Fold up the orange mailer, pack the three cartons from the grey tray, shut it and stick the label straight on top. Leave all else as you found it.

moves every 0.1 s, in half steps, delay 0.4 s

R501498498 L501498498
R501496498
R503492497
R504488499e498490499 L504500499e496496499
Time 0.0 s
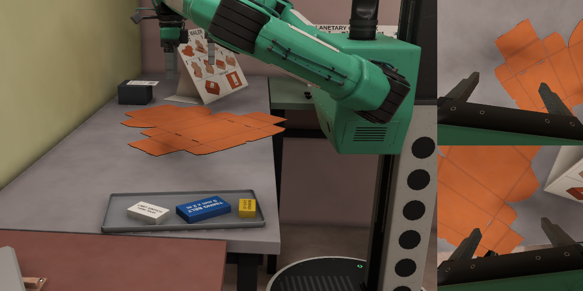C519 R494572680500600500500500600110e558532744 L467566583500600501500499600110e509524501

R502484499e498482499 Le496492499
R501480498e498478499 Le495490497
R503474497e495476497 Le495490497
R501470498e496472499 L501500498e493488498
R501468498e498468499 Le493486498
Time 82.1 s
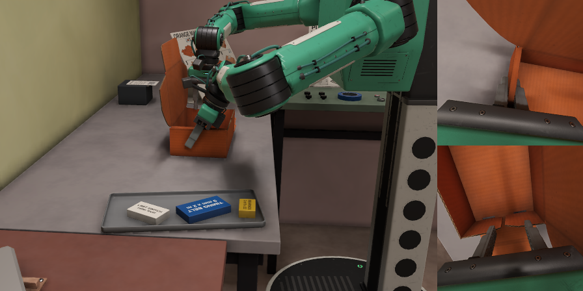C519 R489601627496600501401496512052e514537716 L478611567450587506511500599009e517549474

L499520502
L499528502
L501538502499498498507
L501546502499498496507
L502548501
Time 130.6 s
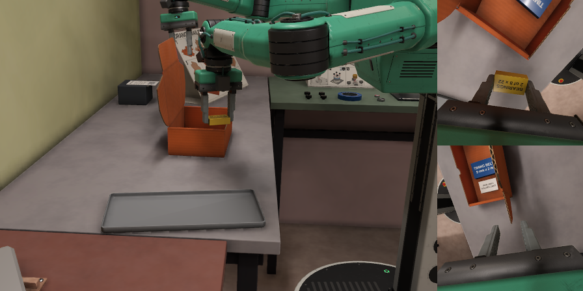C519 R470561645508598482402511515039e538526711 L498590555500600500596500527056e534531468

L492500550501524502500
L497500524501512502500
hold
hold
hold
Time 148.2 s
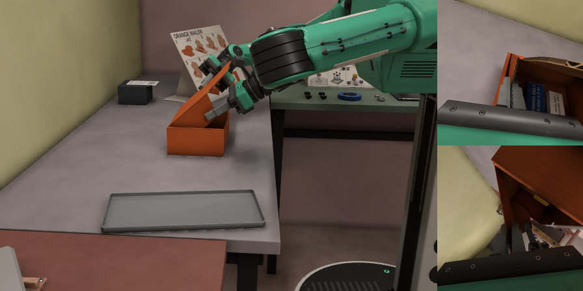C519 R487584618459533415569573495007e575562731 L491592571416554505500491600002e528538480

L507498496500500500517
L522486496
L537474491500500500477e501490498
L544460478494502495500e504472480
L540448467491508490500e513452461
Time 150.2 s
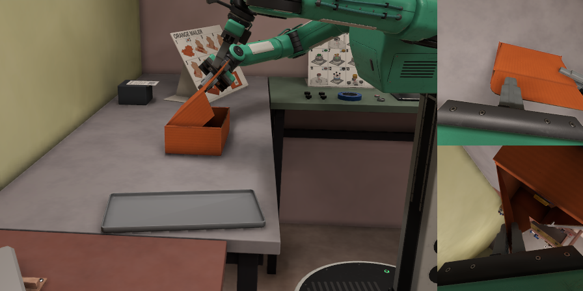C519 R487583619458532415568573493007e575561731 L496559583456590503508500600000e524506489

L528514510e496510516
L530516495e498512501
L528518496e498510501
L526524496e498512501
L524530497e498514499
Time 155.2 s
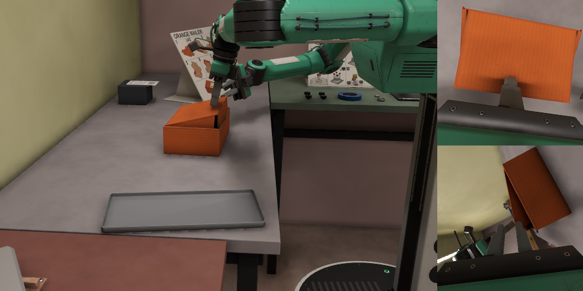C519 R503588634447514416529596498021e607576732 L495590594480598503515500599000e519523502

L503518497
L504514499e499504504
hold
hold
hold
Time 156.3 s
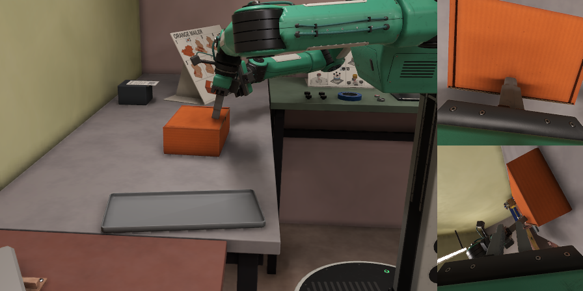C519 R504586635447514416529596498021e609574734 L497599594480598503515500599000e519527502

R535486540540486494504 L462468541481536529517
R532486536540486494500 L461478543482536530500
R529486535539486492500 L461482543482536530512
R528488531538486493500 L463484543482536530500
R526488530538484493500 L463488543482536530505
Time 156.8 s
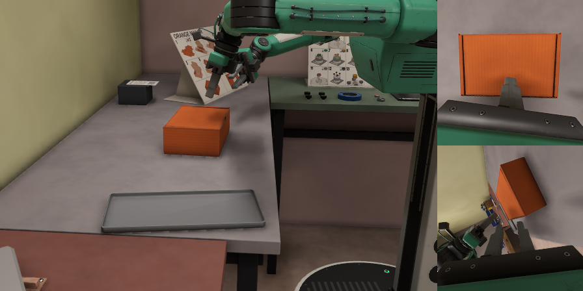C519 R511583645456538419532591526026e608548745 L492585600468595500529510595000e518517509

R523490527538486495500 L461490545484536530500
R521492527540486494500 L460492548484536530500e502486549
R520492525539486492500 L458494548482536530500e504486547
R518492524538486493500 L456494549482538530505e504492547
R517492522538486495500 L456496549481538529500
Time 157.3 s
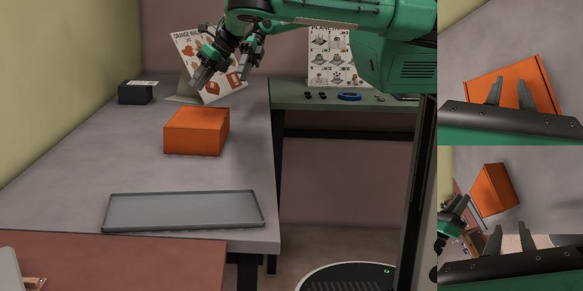C519 R519580656470570435531571563030e608531748 L479580613441580500554540574027e517510523

R517492520540486494500 L458498548483536528500
R516494518540488494500 L460502548484536530500
R513496517539488492500 L459504546484536530500
R513496517539486492500 L461504545482538530500
R513494515538486493500 L461506545482538530500
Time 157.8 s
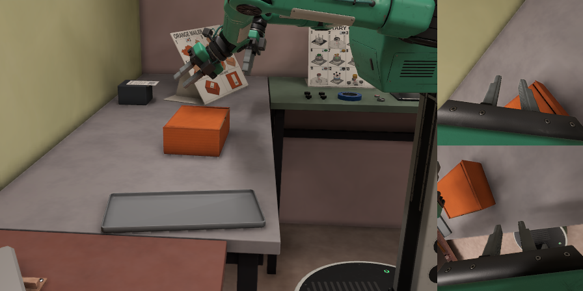C519 R523578663481590462525542587030e603537747 L467579627423563511560566544032e518507535

R512496511532490495500 L463508544483536528500e499544517
R509496508522492497500 L463510544483536528500e497560505
R505498503512496498500 L463512543484536530500e498564507
Re493502496 L466512540484536530503e500560506
R504498499 L474512531486530523500e502550506
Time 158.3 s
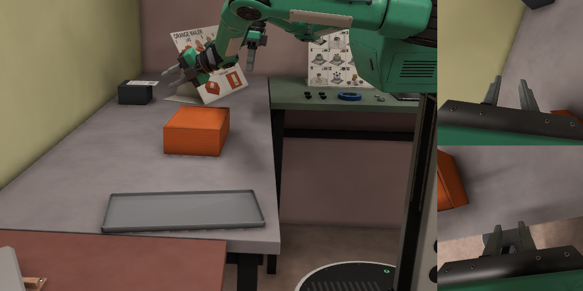C519 R526577668490599494515508599030e588547742 L456581640415543530548587512032e519510543

L481510520490522516500e503530510
L490504509497512509500
L498500501
hold
hold
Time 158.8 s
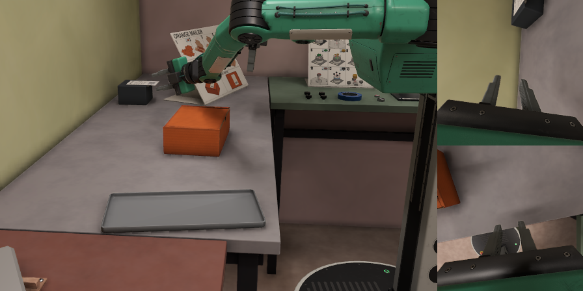C519 R527577669491600501513500599030e584548740 L446585651419529550526596486035e519524545

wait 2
R501498498
R502498493 B500499499
R502498487500498500500 B501497498
R502498485 B501495497
R500498481 B502493497
R501498477500498500500 B502492496
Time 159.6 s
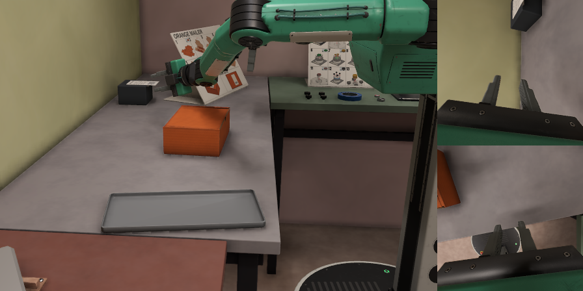C519 R527577669491600501513500599030e584549740 L446585651420528553523596485035e519526545

R502498472 B503491495
R502498468500498500500 B503490494
R501498464500498500500 B503488494
R500498462500498500500 B503487493
R501498460500496500500 B503486492
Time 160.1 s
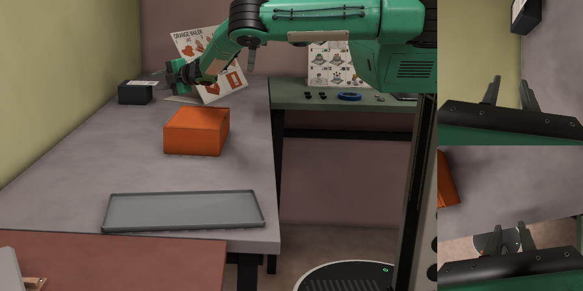C519 R527577669491600501512500599030e581551741 L446585656420528554523596484035e518526550

R501498458500496500500 B504486492
R502498455500496500500 B504485492
R501498453 B504484491
R500498451500496500500 B504484491
R502498452500496500500 B504484491
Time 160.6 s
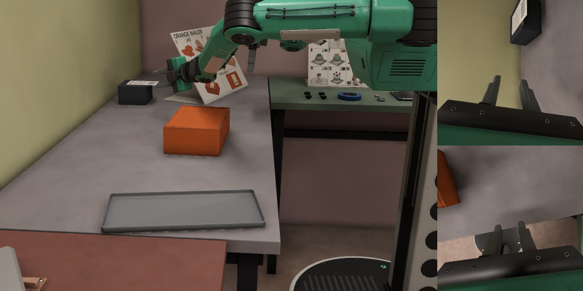C519 R527577669491600501513500599030e574557743 L446585668422528556522596484035e515526559

R502498452500496500500 B504484491
R501498452 B504484491
R502498454500498500500e466500472 B504485492
R502498456500496500500e469494476 B504485492
R500496457e469498476 B504486492
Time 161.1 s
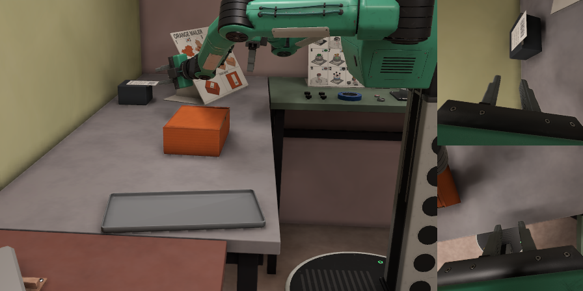C519 R527577669491600501512500599030e565562744 L446585682424528558522596483035e512526571

R500498459498496501500e471500475 B504487493
R500498463e474498478 B503488493
R501498467500498500500e476498480 B503489494
R503496471500498500500e479498481 B503490494
R503498472e482498484 B503491495
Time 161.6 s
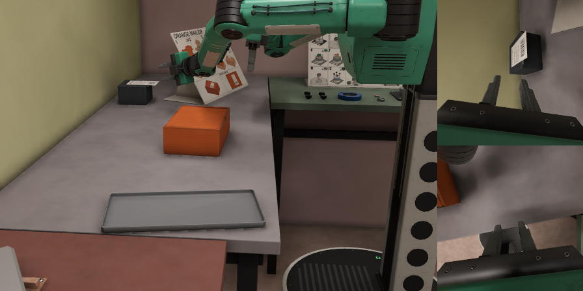C519 R527577669491600502513499599030e558562746 L447585696425528561521596482035e510526583

R500498476500498500500 B502492496
R501498482 B501494497
R502498486 B501496498
hold
hold
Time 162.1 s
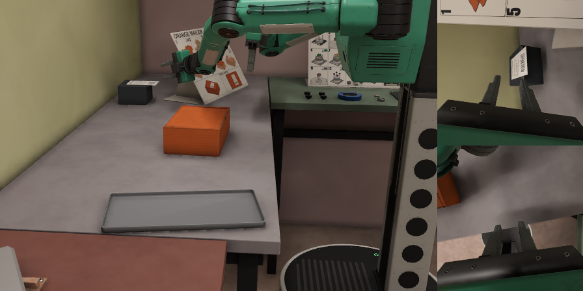C519 R527577669491600501513500599030e553562748 L448585706427528562521596482035e508526592

hold
R501498497
hold
hold
hold
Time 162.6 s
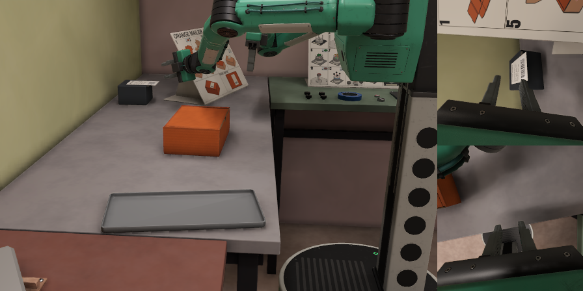C519 R526577669491600501513500599030e551562748 L448585709427528563521596482035e508526595

L501512497504500505500
L498530501508500507495
L491546504511498510500
L483550512513498514500
L477544517509500511500e530592524
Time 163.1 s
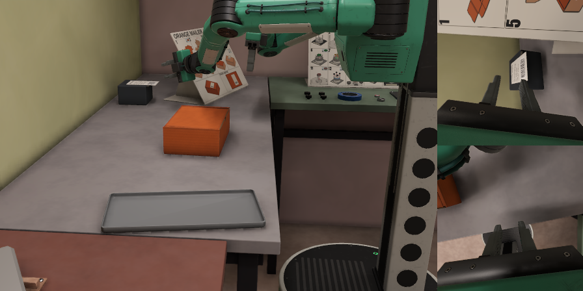C519 R526577669491600501513500599030e551562748 L448585709427527563520596482035e508526595

L471528519505500506500
L471514519
L477504521
L482498514
L489496509500500500470
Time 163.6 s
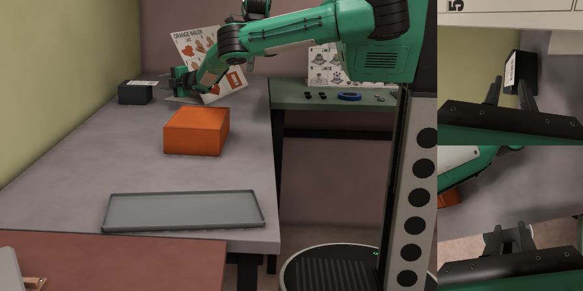C519 R526577669491600501513500599030e551562748 L443598712425515564512599490030e512545598

L495496502
L500498500
hold
hold
hold
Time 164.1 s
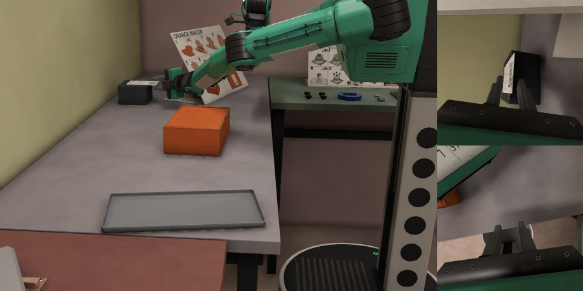C519 R526577669491600501513500599030e551562748 L438600717425514564511599491016e518551606

L502498499
L501492497500500500500
L503484497
L505474496
L506464495
L510454489
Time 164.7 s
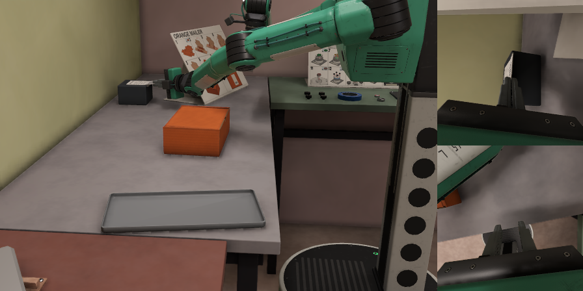C519 R526577669491600501513500599030e551562748 L438599717425514564511599491000e518552607

L511450486e479460479
L513456490
L509466491
L506482495
hold
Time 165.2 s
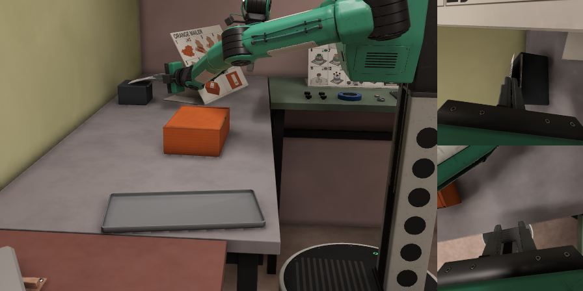C519 R526577669491600501513500599030e551562748 L439593716425514564511599491000e515547603

hold
L509490476
L518482452
L525474428501502502500e468472424
L533472413502502504500e469468411
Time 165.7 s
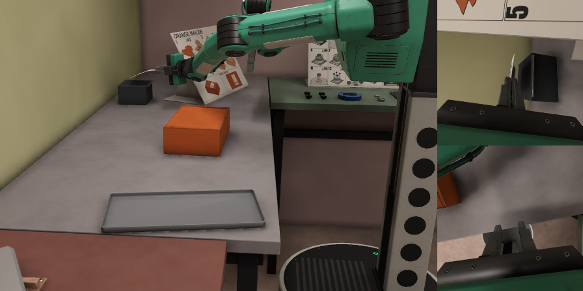C519 R526577669491600501513500599030e551562748 L440586715425514564511599491000e512540600

L539472406e474470402
L542474407503502501500e480476406
L544474408e486478410
L547478409502502504500e492480409
L549480410502502504500e497486411
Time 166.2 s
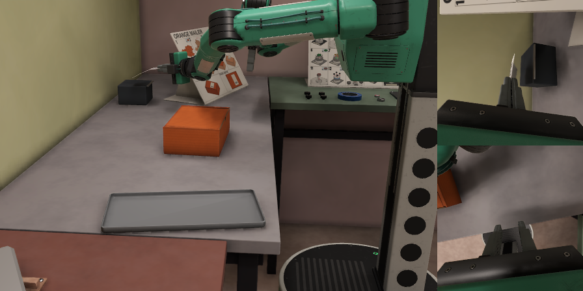C519 R526577669491600501513500599030e551562748 L445581701425513565510599491000e505534584

L551484409e502488411
L550488407503502501500e506490412
L549492408503502503500e511496412
L549498408e515500412
L549498408e520500412
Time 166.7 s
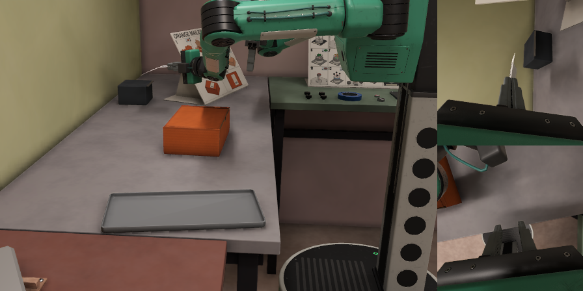C519 R526577669491600501513500599030e551562748 L457576677426511566508599493000e502528558

L550498407502502504500e525502410
L550500407e531506412
L549500408503502501500e536504409
L549500408503502501500e541502411
L547498409e548502411
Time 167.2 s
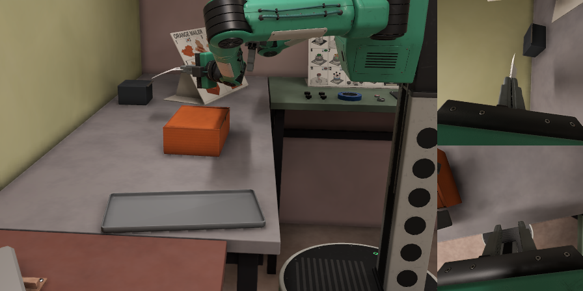C519 R526577668491600501513500599030e551562748 L470574653426509567507600494000e505526535

L547500409502502504500e561518402
L547506409e576532396
L545512410503502501500e584532403
L539524412503502501500e591534409
L532536420e585530425
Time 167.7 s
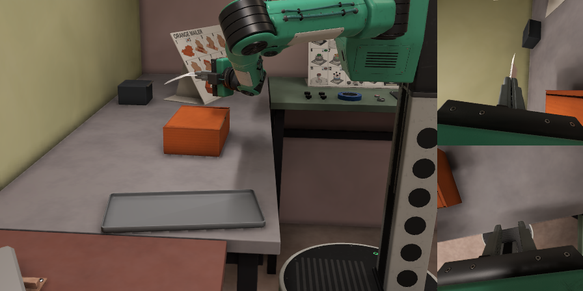C519 R526577668491600501513500599030e552562748 L483574628427507568505600496000e516526510

L519542441501500502500e555524458
L509540465
L503524488
L501508497
hold
